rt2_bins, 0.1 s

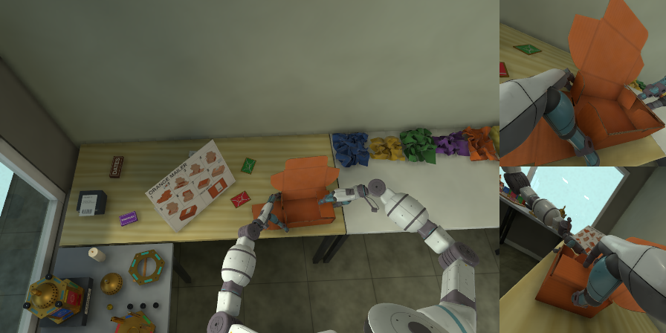R 730 -103 893, 9 51 -85, 16 84 52, 46, tips 21 12 153, 21 101 154, 9 56 80. L 751 107 828, -8 -86 -51, -100 10 0, 119, tips 19 34 139, 29 -157 132, 6 -148 141. Base. Camera 130 401 2578, 47 -8 -88, -20 -98 -1

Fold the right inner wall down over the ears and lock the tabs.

0 128 127 129 134 128 129 187 128 128 128 128 128 128 128 128 128 128 128 128 128 128 128 0 128 127 129 128 128 128 128 128 128 128 128 128
